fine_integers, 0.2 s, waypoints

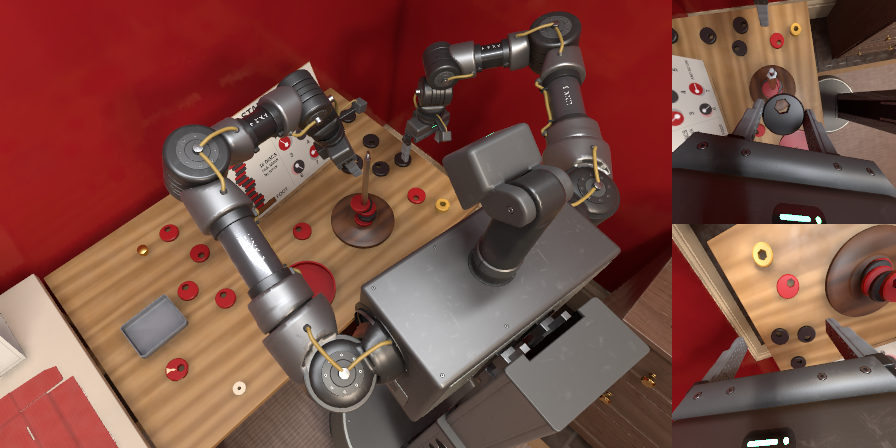R 505 -329 187, 0 0 -100, 0 100 0, 110. L 480 -65 340, -10 -39 -92, -97 25 0, 54. Base. Camera -70 351 1210, 42 -29 -86, -57 -82 -1
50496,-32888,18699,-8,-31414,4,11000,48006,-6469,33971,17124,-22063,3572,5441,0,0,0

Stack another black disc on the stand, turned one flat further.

50489,-32886,18684,-16,-31415,-5,11000,48841,-10391,35049,17136,-22057,3667,4501,17,1,-1
